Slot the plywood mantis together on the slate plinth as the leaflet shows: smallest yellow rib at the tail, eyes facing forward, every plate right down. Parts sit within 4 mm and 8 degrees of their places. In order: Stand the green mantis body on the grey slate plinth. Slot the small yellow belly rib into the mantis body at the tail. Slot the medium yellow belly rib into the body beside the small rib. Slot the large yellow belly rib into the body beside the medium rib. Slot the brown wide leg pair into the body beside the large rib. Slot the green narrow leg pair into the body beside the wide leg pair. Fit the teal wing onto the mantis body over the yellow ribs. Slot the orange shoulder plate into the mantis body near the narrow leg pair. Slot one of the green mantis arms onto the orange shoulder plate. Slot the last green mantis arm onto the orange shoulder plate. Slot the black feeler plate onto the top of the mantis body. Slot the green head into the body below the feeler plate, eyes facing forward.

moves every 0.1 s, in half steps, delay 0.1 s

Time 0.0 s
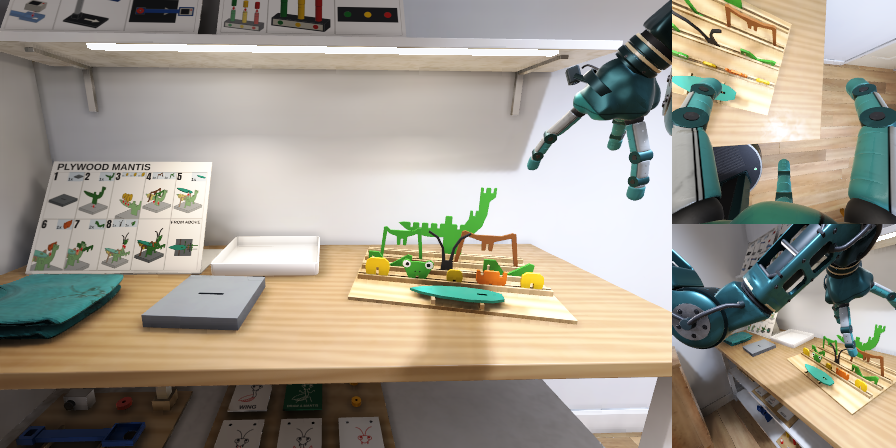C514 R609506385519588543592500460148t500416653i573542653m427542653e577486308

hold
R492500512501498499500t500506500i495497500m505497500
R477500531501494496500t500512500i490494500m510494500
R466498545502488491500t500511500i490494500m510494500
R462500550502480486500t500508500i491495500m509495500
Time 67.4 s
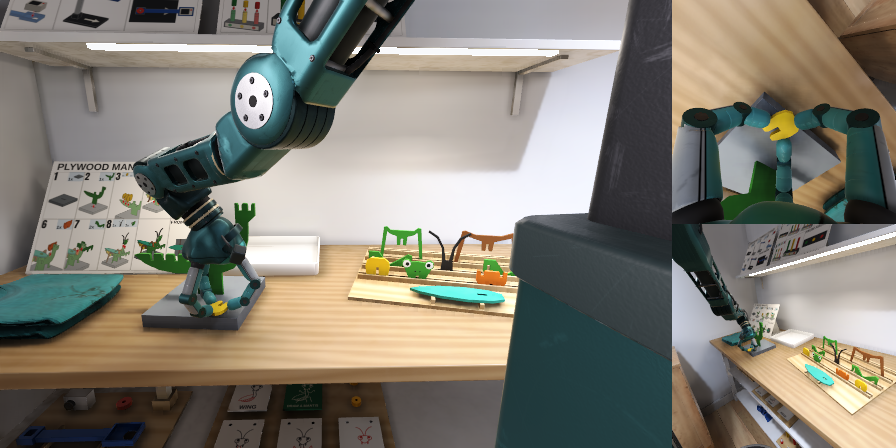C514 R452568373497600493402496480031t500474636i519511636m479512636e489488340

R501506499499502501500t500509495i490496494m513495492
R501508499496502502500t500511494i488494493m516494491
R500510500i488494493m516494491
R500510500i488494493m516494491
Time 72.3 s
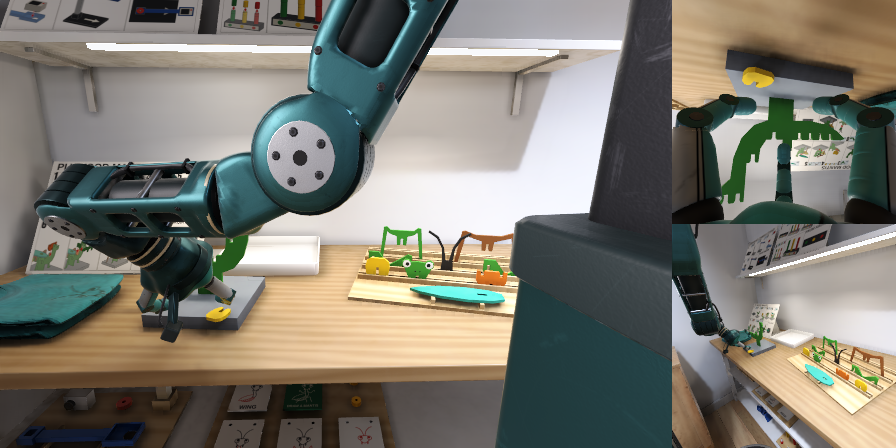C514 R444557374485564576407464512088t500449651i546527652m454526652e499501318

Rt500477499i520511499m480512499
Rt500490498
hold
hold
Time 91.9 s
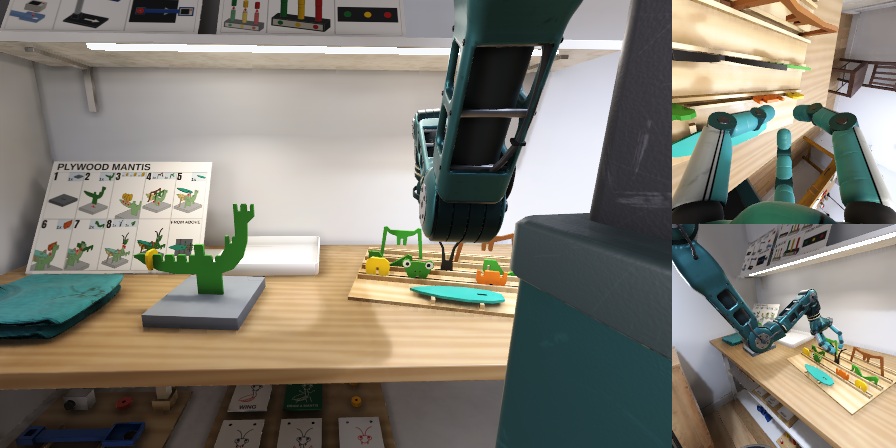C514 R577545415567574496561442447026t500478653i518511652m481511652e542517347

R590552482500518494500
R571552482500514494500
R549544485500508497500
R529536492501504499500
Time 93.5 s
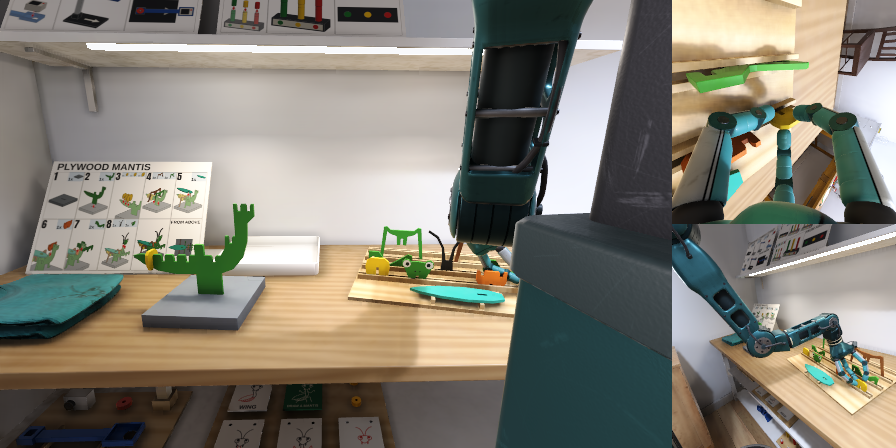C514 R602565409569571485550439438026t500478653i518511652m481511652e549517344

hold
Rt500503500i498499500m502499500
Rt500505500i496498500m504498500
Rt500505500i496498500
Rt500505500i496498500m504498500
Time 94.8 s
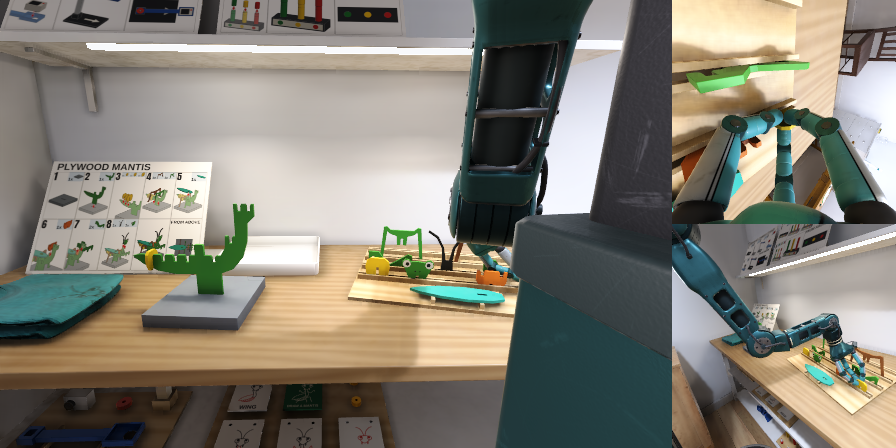C514 R602565409569571486550439438007t500489652i507504653m486508653e549517344

Rt500517492i482490486m522488487
Rt500517491i480489485m523487485
R500498500t500516491
R500492500
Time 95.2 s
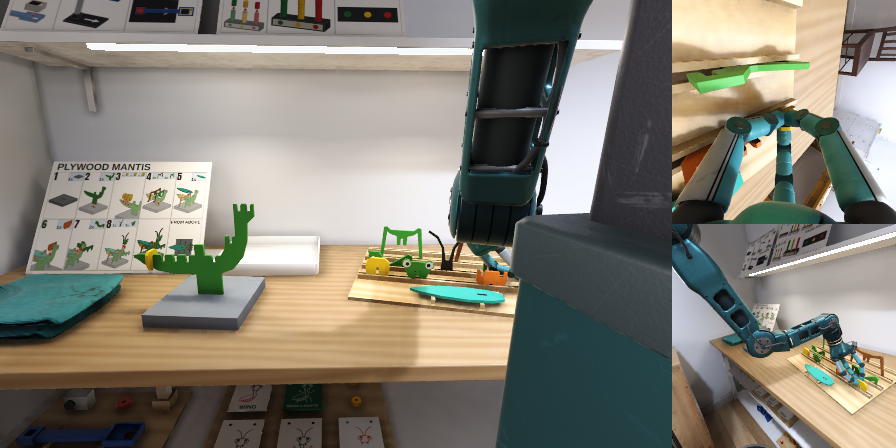C514 R602565409569571486550439438001t500494652i506503652m488507652e549517344

R500482500
R500472500
R497464500
R485458502499496499500
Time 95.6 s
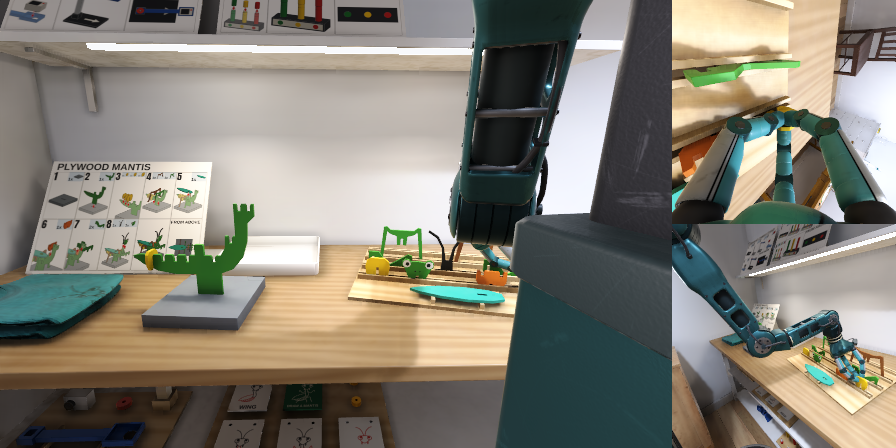C514 R602561409569571486550439438001t500494652i506503652m488507652e549517344

R466458507499492499500
R440460518499484499500
R418462530500478500500
R402466535499474501500
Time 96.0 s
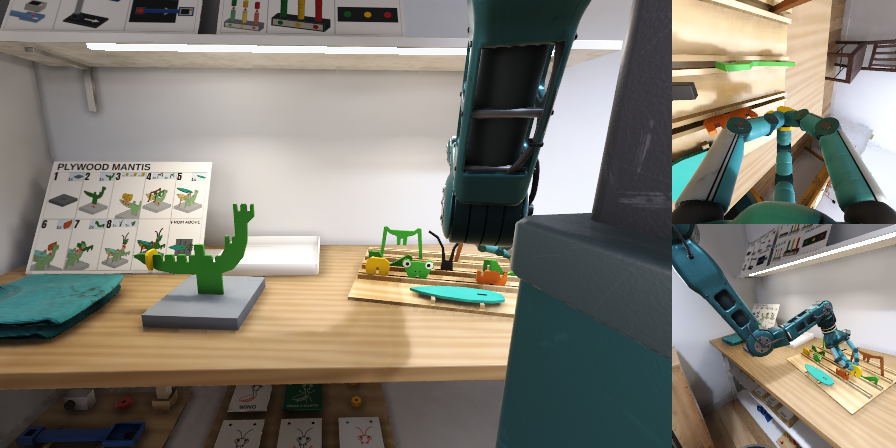C514 R593552412570571491554439443001t500494652i506503652m488507652e547517345

R397470535497472500500
R391472533499470499500
R389474529499468499500
R389476523499468501500
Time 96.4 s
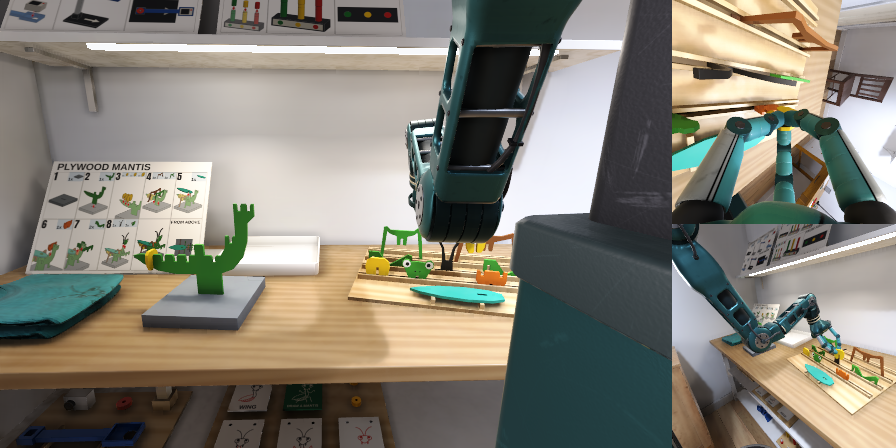C514 R571546420571570506565438456001t500494652i506503652m488507652e540517346

R388476519499470501500
R386478515499470501500
R386480512497470500500
R386480509499470499500
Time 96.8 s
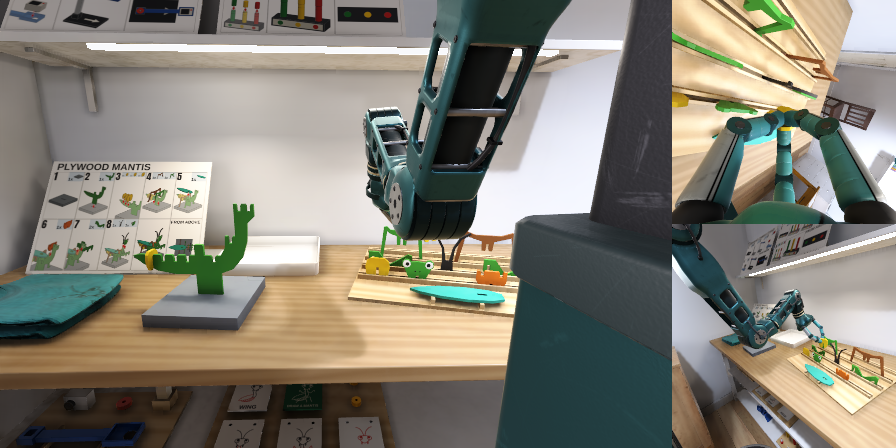C514 R548541424568571520573438472001t500494652i506503652m488507652e532516347

R394480506500470500500
R432488503499480501500
R475496501
hold
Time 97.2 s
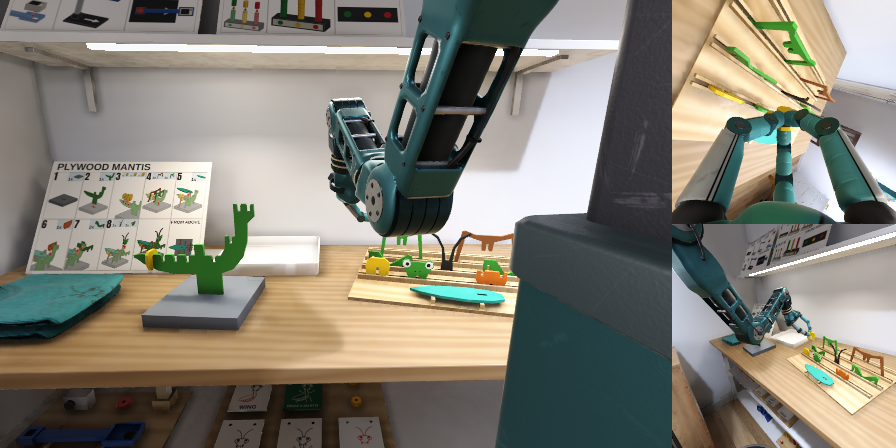C514 R530538425564571531577437485001t500494652i506503652m488507652e525515348

hold
hold
hold
R455490499500488500500
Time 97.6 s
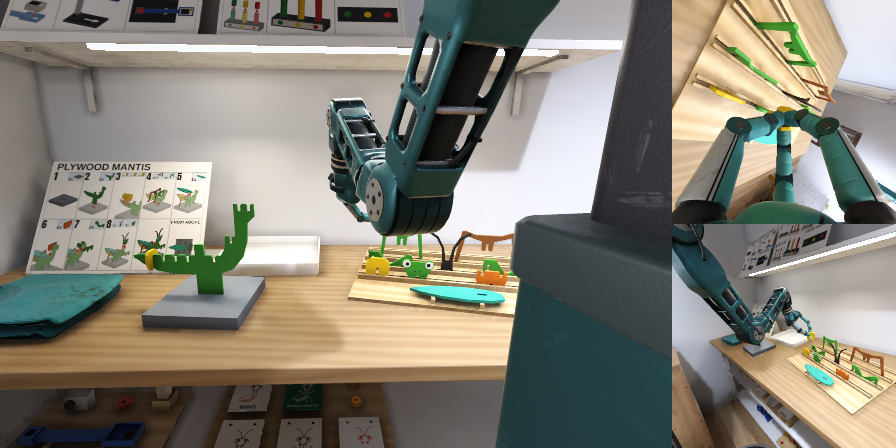C514 R530538425563571531577438485001t500494652i506503652m488507652e525515348

R408484500500476500500
R382480498499470499500
R384482493499470499500
R384480491499470499500
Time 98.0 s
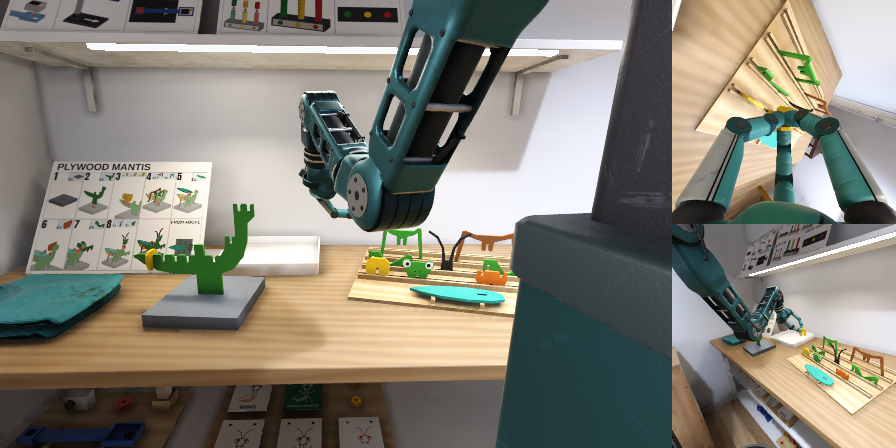C514 R512535425558571540578437498001t500494652i506503652m488507652e519514349

R385482489500470500500
R386480488500470500500
R389482482500472500500
R387482478500472500500
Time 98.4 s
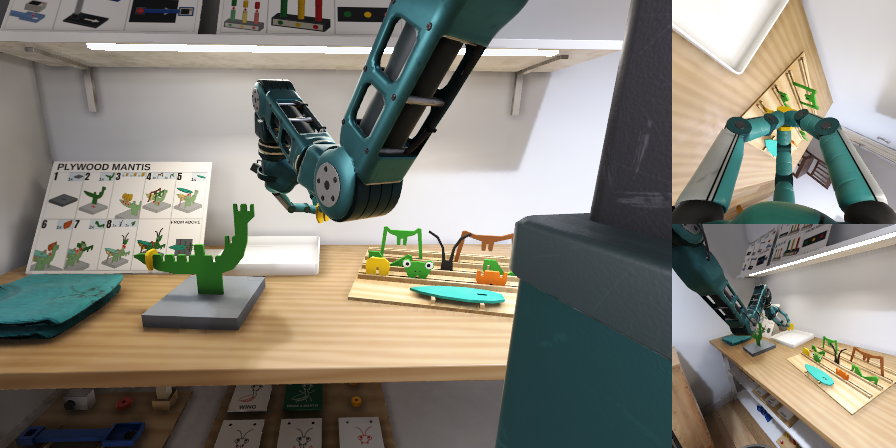C514 R488531424549570552576436514001t500494652i506503652m488507652e509510349

R387484475497472500500
R390482472497472500500
R391482468500472500500
R394486462500474500500
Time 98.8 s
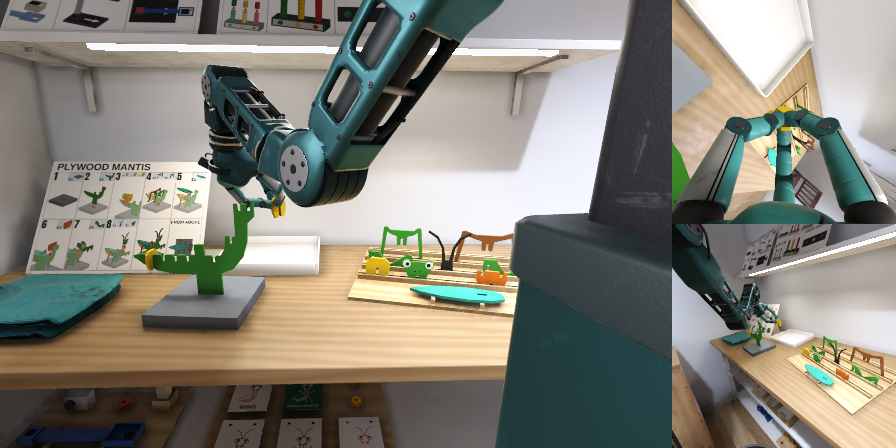C514 R465528418539571559571436530001t500494652i506503652m488507652e499505348

R393488456500474500500
R395490452500474500500
R396494448500472500500
R400502443497472500500
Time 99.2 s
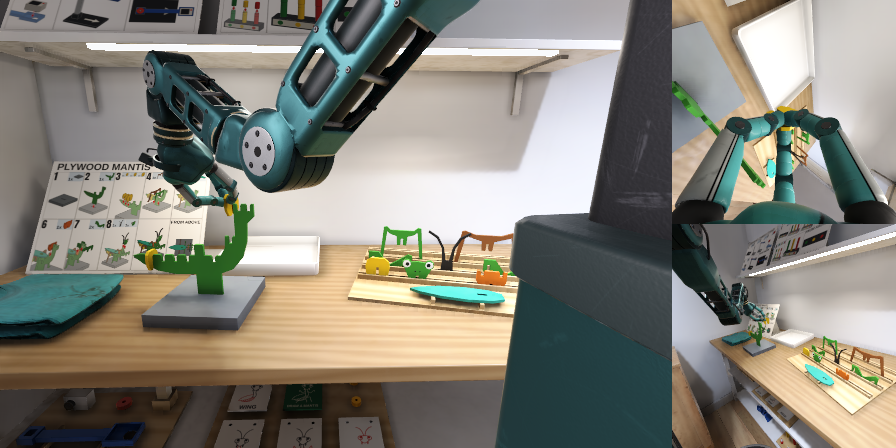C514 R442525410527570566564436542001t500494652i506503652m488507652e488501345

R404512439497474500500
R414526440500476500500
R428538445500480500500
R450548460500486500500
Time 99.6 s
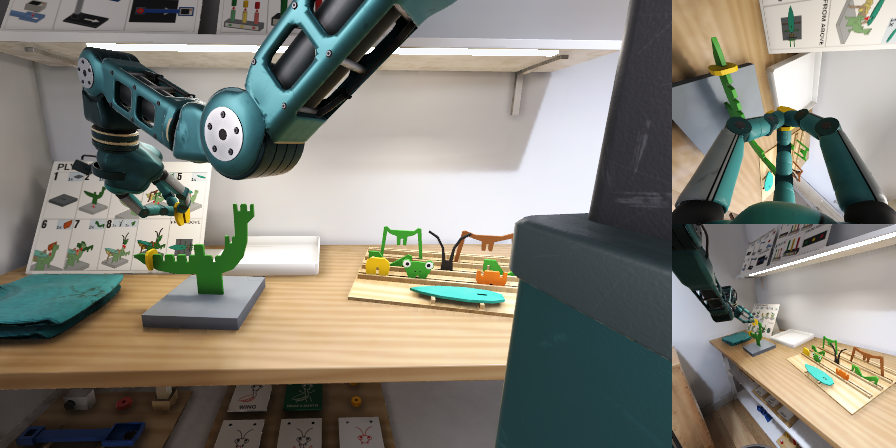C514 R423529398516570569555435553001t500494652i506503652m488507652e480496339

R471550473499490501500
R488546486
R497534494
R500518500
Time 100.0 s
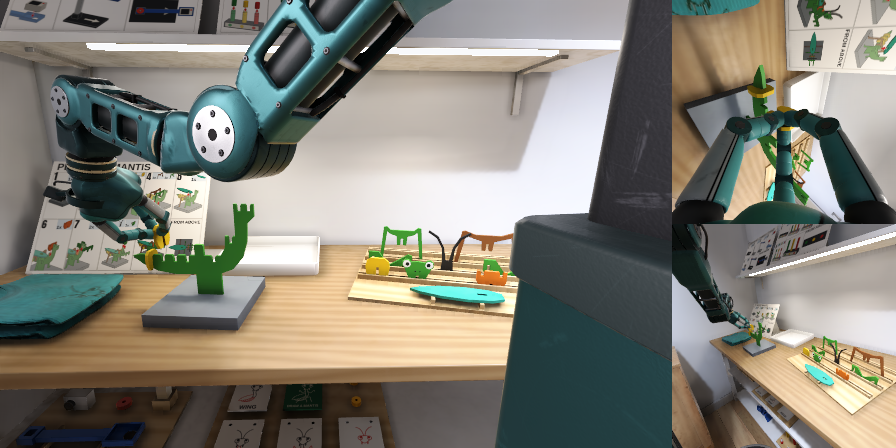C514 R417538393512571570552436556001t500494652i506503652m488507652e479496336

hold
R500500500
hold
hold
R500500500499498501500
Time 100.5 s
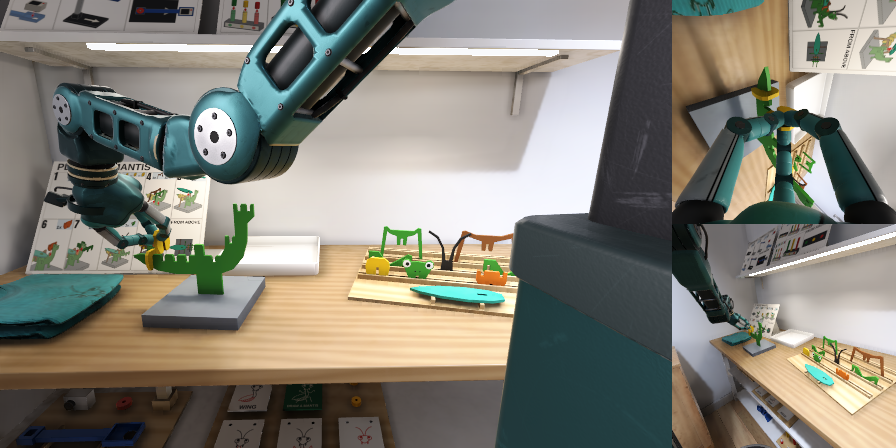C514 R417540393512571570552436556001t500494652i506503652m488507652e479497336

hold
R503500500497498503500
R503502500497496503500
R503502500497496503500
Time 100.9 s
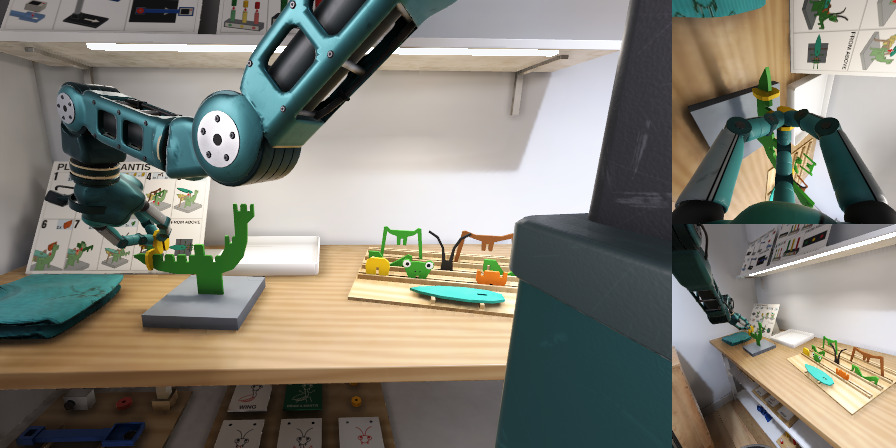C514 R417540393509572569552438558001t500494652i506503652m488507652e480498336

R500502500497498503500
R500508500
R500514500
R500518500
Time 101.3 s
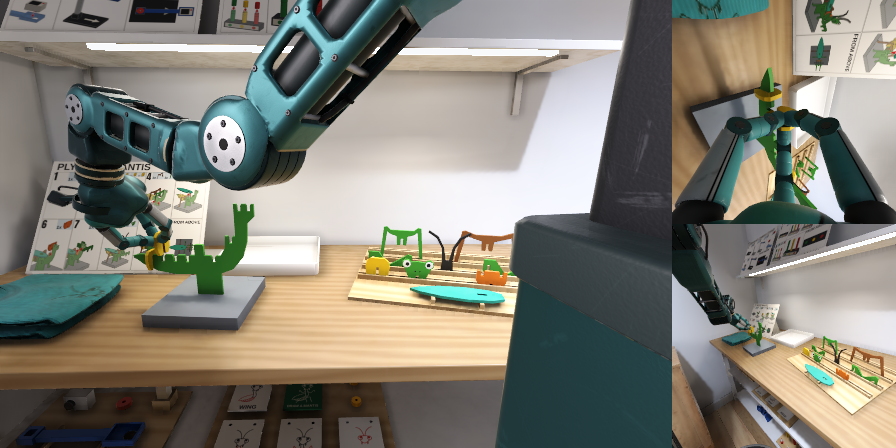C514 R417541393507573568552439560001t500494652i506503652m488507652e481499336

R500516500
R500514500
R500510500
R500510500
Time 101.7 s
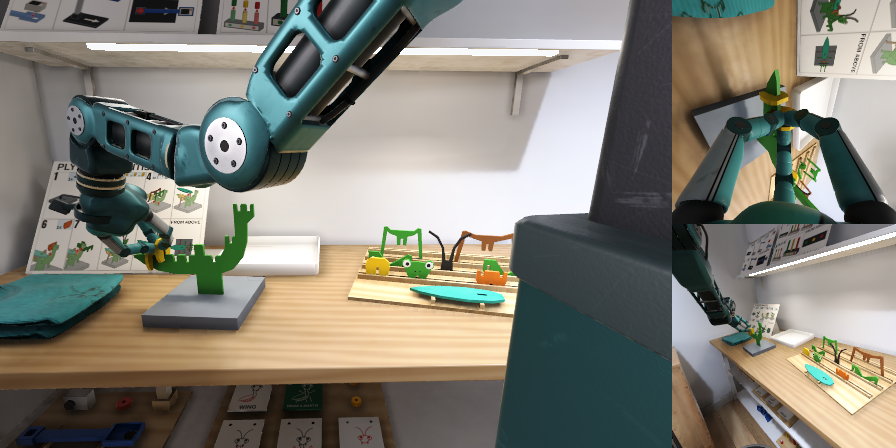C514 R417545393507573568552439560001t500494652i506503652m488507652e481499336

R500508500
R500508500
R500508500
R501510499
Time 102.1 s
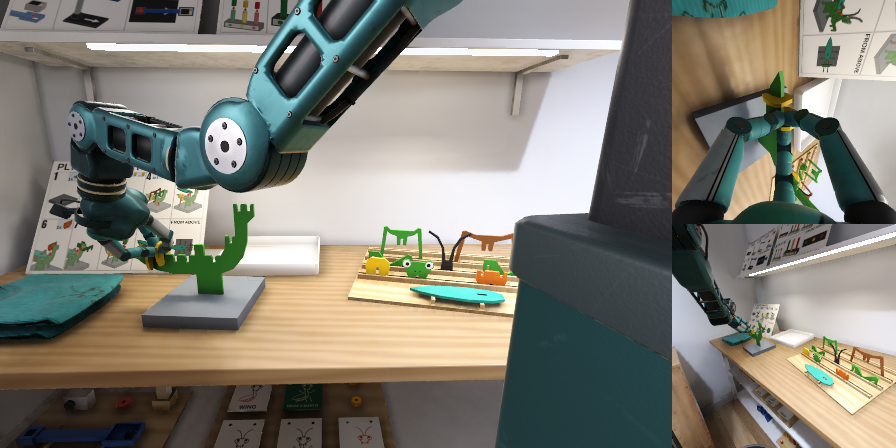C514 R417546393507573568552439560001t500494652i506503652m488507652e481499336

R501508499
R500508500
R500508500
R500508500
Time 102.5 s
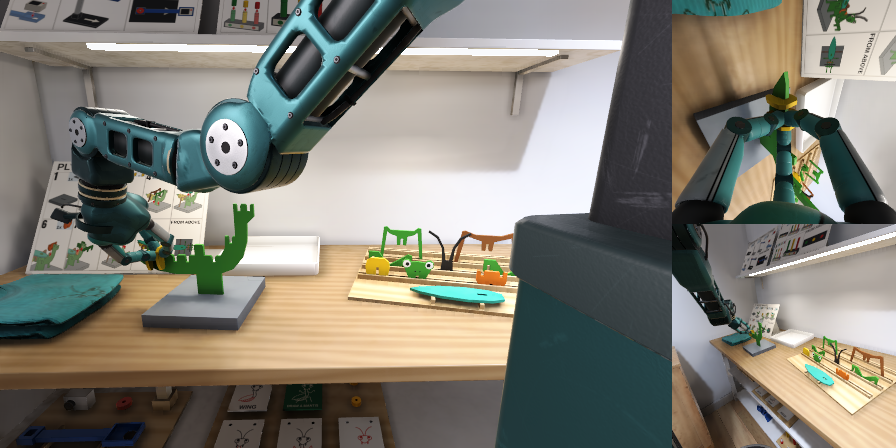C514 R417548393507573568552439560001t500494652i506503652m488507652e482499336

R500508500
hold
hold
hold
Rt500513492i483490487m520488487
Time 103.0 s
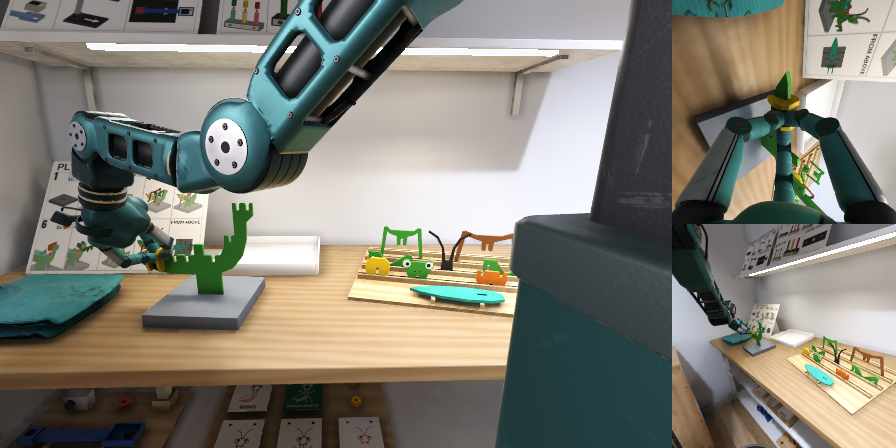C514 R417549393507573568552439560001t500494652i506503652m488507652e482499336

Rt500504496i493496494m511493493
Rt500493500i505503500m501499499
Rt500490501i509505501m497502500
Rt500490502i510506502
Rt500493501i508505501m497502500
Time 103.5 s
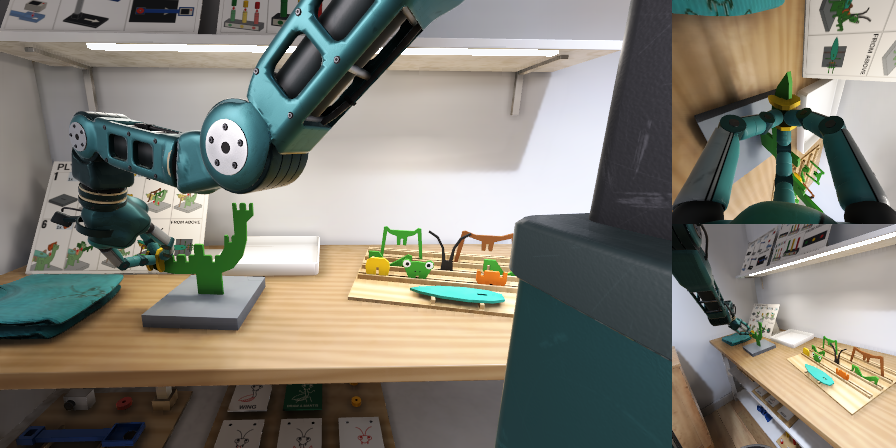C514 R417549392507573568552439560009t500487651i510506651m487508652e482499336

Rt500498500i503502500m499501500
Ri499500500
R500496500t500501500
R500490497t500501500
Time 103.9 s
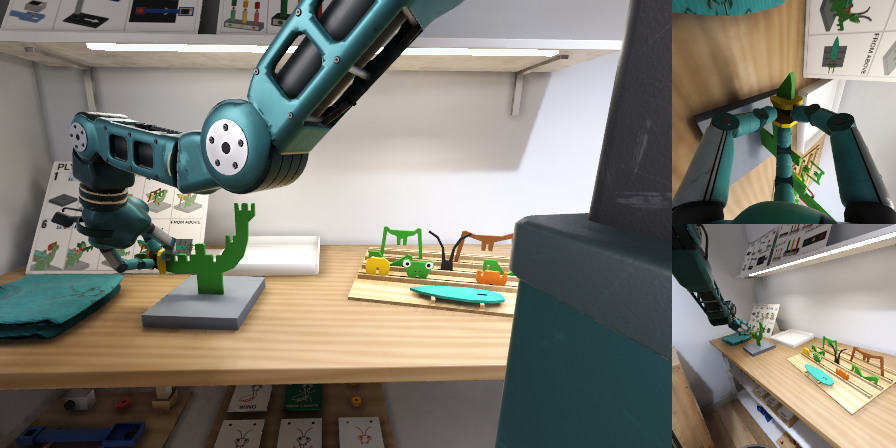C514 R417550393507573568552439560020t500482652i516509652m485509652e482499336

R500480492
R498472487
R501460487t500496500i503502500m497502500
R501448490
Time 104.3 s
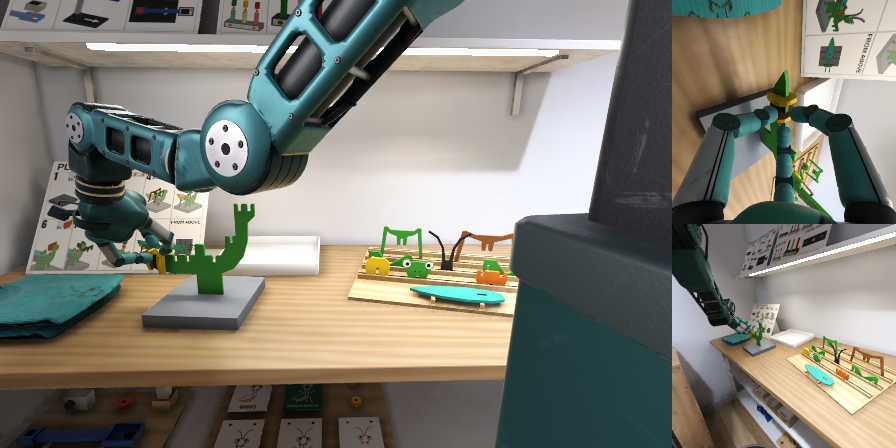C514 R417546391507573568552439560019t500482652i515509652m485509652e482500335

R510442501500506500500
R522442518499514499500
R541448535500524497500
R556456552500532497500
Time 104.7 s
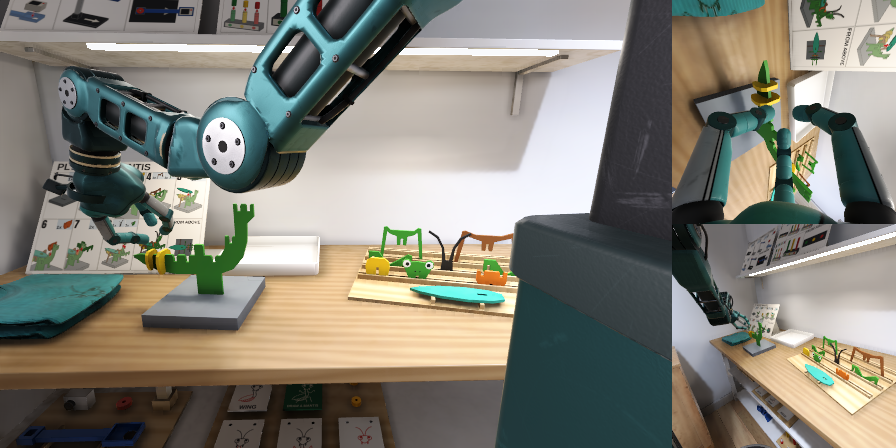C514 R419535391510573567555440558026t500479652i518510652m482511652e481499336

R569468558500536497500
R573476559499538499500
R575484558500540500500
R574488555501540499500
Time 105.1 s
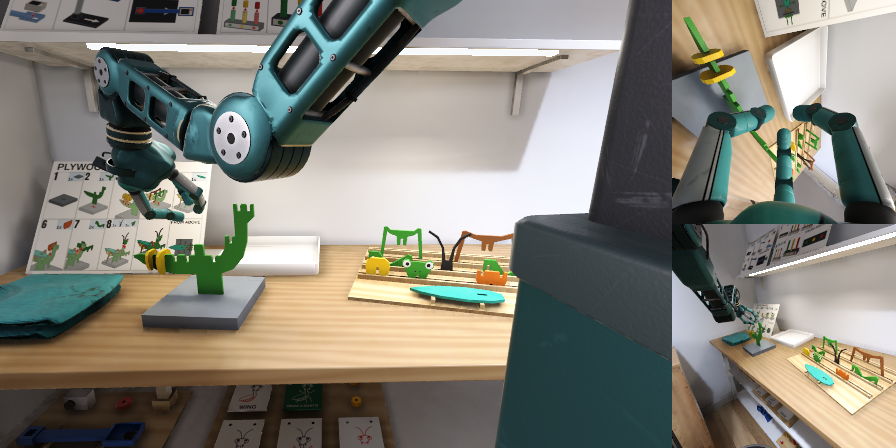C514 R433528402527573562566439544026t500479652i518510652m482511652e482497342

R576494551500538497500
R578498548500538497500
R578502545500538500500
R578504542501540499500
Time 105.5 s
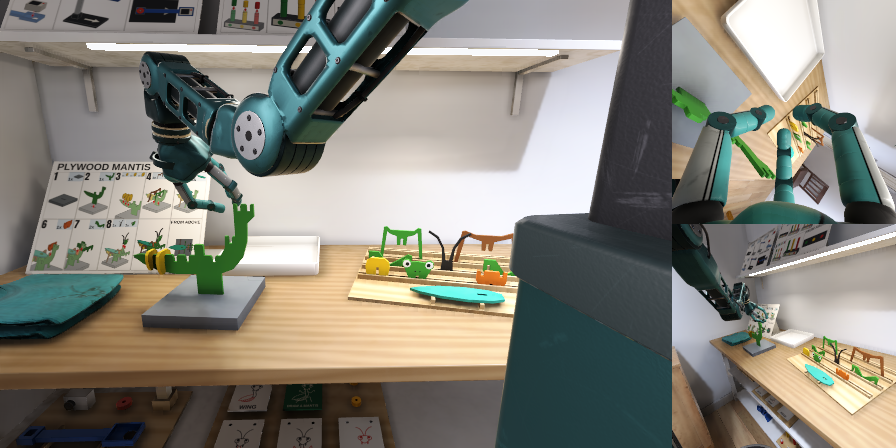C514 R449526412543573552575438524026t500479652i518510652m482511652e486496349

R578508539501540499500
R578512536501538499500
R579518532501538499500
R579520529501538499500
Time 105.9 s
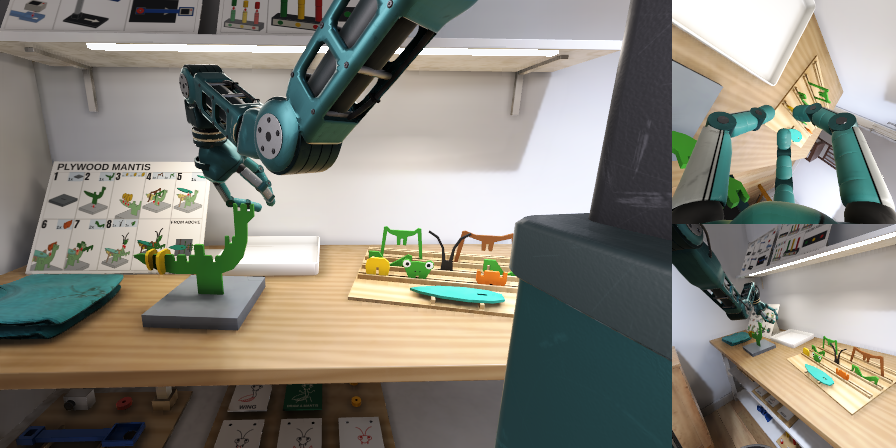C514 R466528420557573539578438502026t500479652i518510652m482511652e491497354

R579524526503538500500
R580528525503538500500
R582534521503538500500
R581536518503538500500
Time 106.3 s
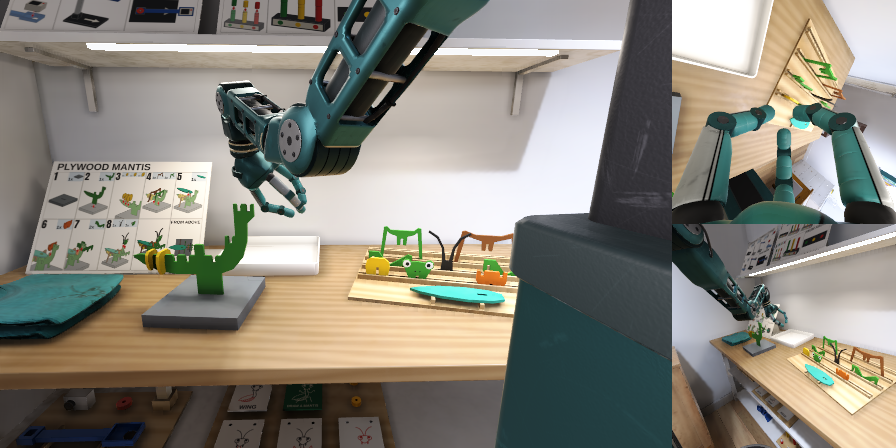C514 R482533425565572523576438480026t500479652i518510652m482511652e498498359

R581540515501538499500
R583542514503538500500
R582546508504536498500
R582552505504536498500
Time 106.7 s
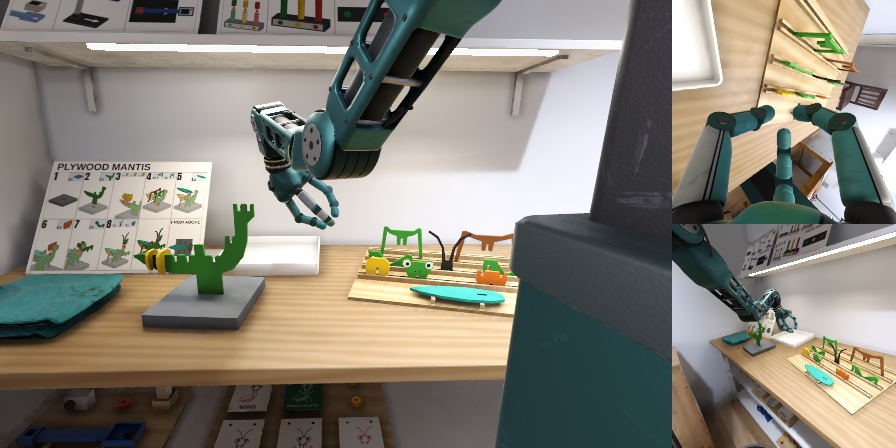C514 R500541428570572505567438459026t500479652i518510652m482511652e505499362

R577556503504534498500
R568554500504530498500
R551550498503524500500
R532544497503514500500
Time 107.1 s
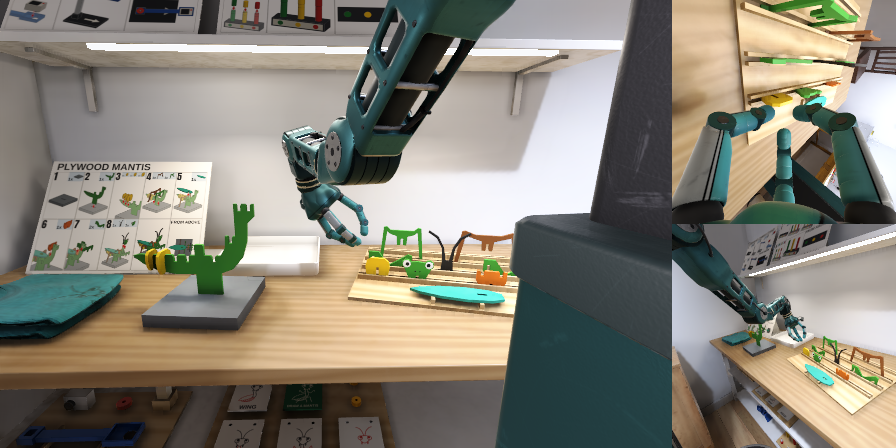C514 R515552428570571489554439442026t500479652i518510652m482511652e512501364

R515530498501506499500
hold
hold
R500500500
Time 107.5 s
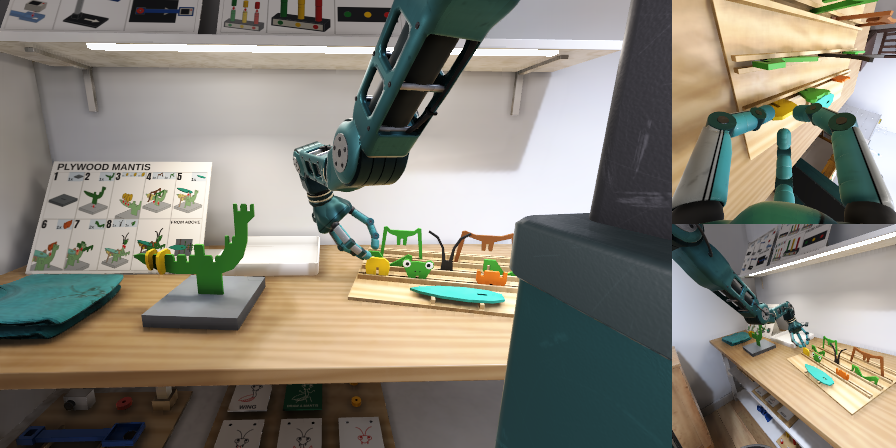C514 R520558427569570485549439438026t500479652i518510652m482511652e514501364

hold
R501504501
R503512500501500501500
R506518500
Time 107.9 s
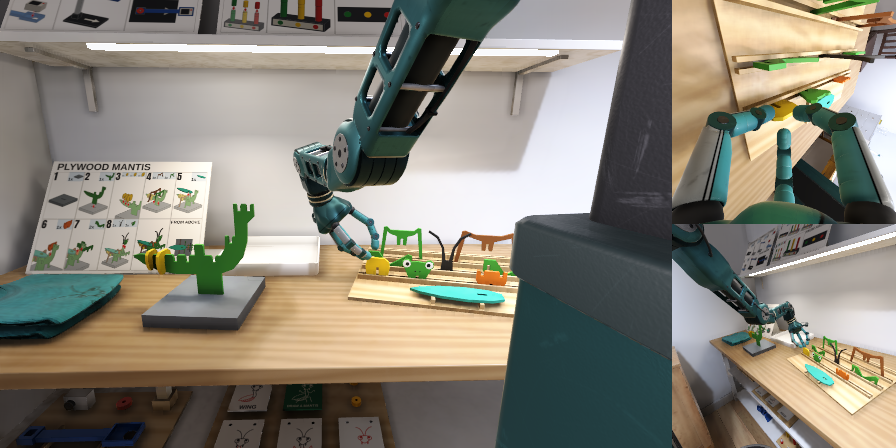C514 R520559427569571485549439438026t500479652i518510652m482511652e514502364

R507522498
R507518498
R506514500
R503508500
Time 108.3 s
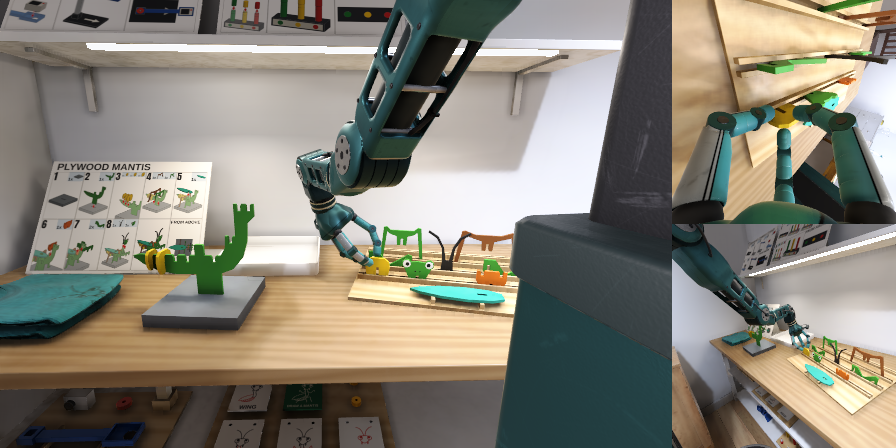C514 R522563427569571485549439438026t500479652i518510652m482511652e515502364

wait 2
R500500500
Rt500505500i496498500m504498500
hold
Rt500505500i496497500m504498500
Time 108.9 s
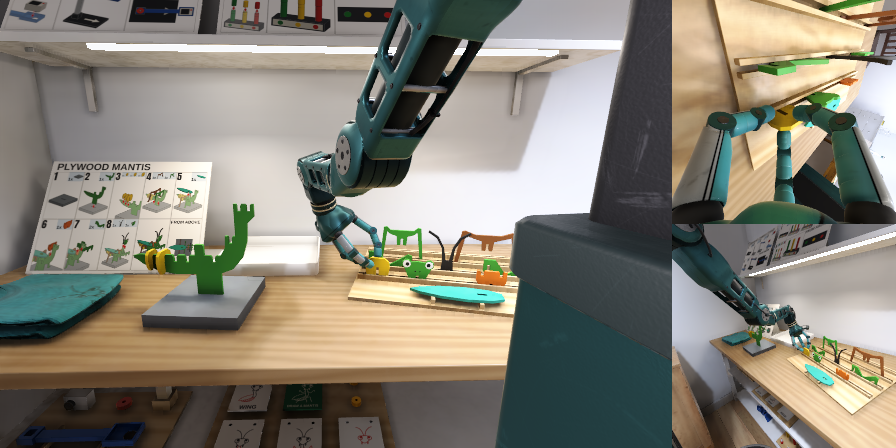C514 R522563427569571485549439438024t500480652i517510653m482510652e515502364

Rt500505500i495497500m504498500
Rt500505500m504498500
Rt500505500i495497500m504497500
Rt500505500i495497500m505497500
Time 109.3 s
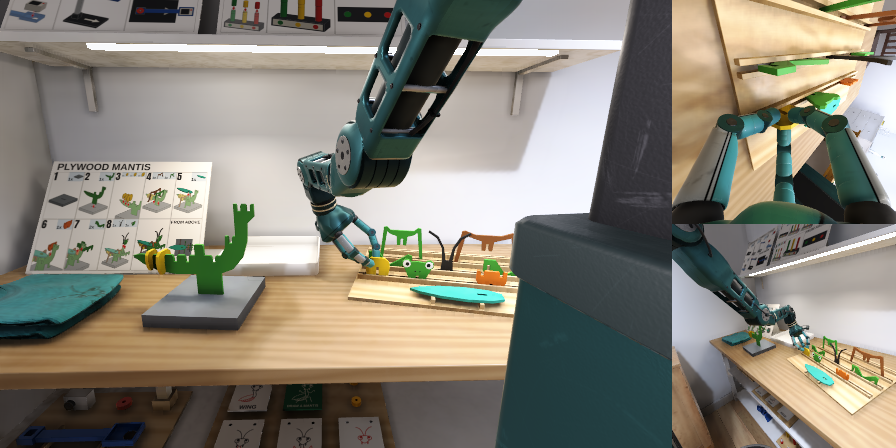C514 R522563427569571485549439438012t500487652i512507653m487508653e515502364

Rt500503500i495497500m500500499
Rt500499500i494497499m500500499
Rt500504498i494497496m508495496
Rt500511495i487493491m517490492
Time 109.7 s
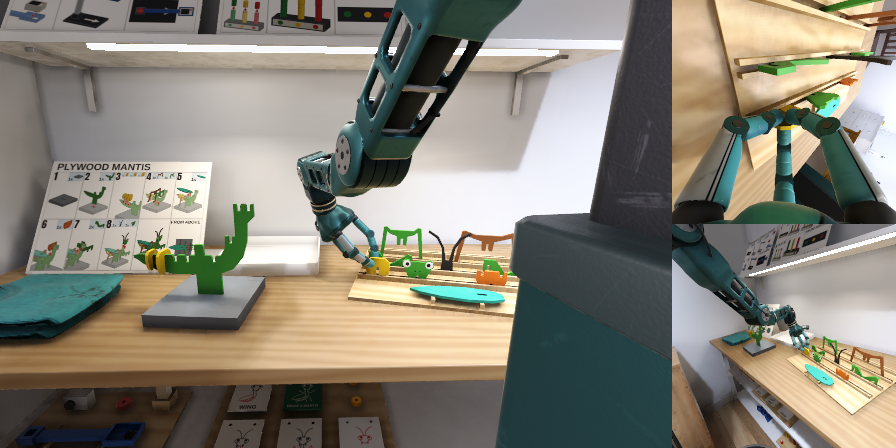C514 R522563427569571485549439438007t500490653i508505654m486508653e515502364

Rt500516491i481489486m524486486
R500496500t500515491i480488485m525486484
R500488500
R500476500
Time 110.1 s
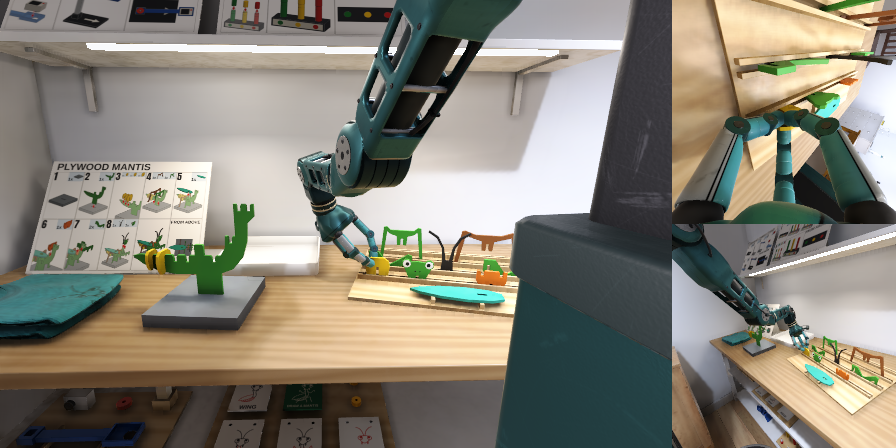C514 R522563427569571485549439438002t500493651i506503652m488507653e515502364

R500466500
R494456497500498500500
R483448492497492500500
R464442489497482500500
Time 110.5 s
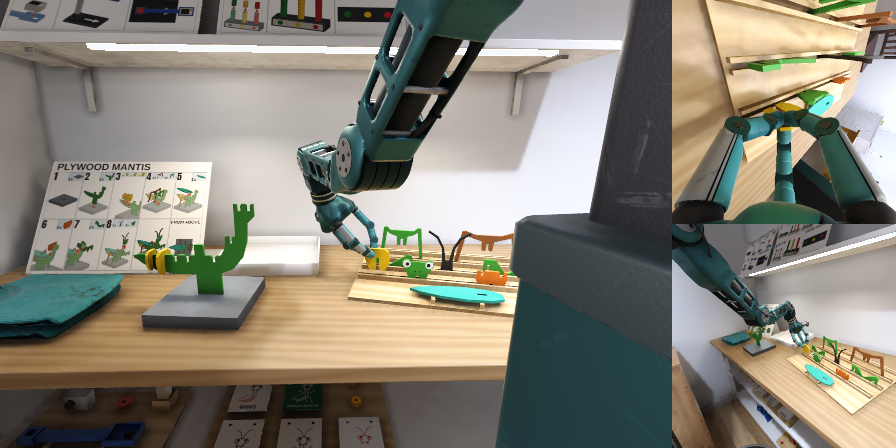C514 R521557427569571486550440438001t500493651i506503652m488507653e515503363

R443438491496472499500
R426438492496464499500
R418440495496462499500
R419446493496460499500
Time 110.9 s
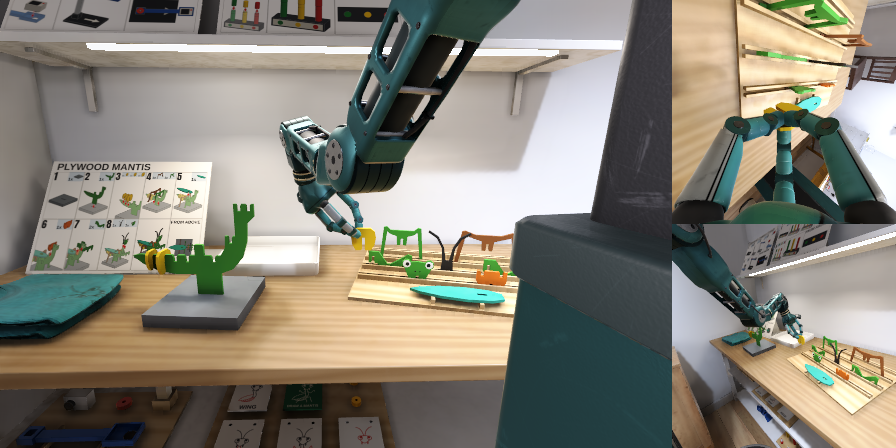C514 R511544425570571497561439449001t500493651i506503652m488507653e511503360

R419450491494460500500
R419454488496460502500
R419458485497462500500
R420464483499460499500
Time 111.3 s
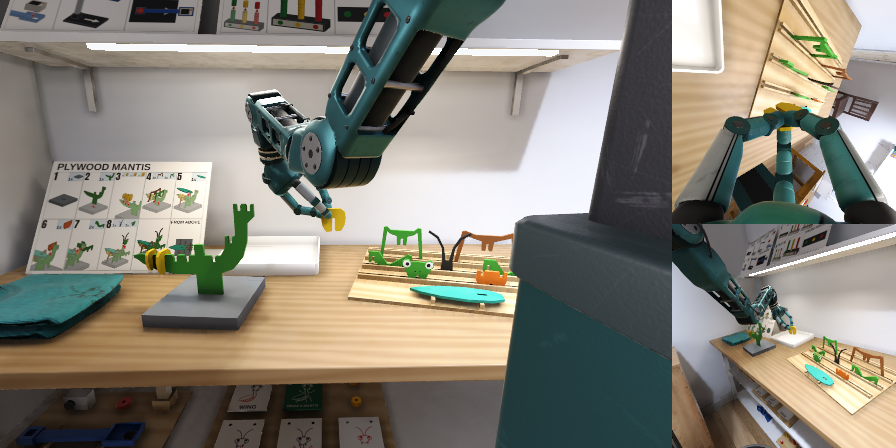C514 R494534424568572516572438471001t500493651i506503652m488507653e503501358

R418468479497460500500
R418472476497460500500
R420476475499460499500
R421482471499460499500
